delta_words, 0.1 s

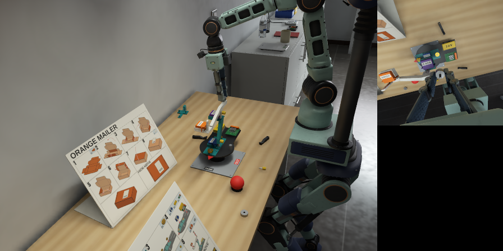R 115 576 1240, 14 99 -6, 43 -1 90, 26. Base. Camera 865, -2 50 86, 100 4 0

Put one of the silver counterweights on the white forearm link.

R down 1 open 11
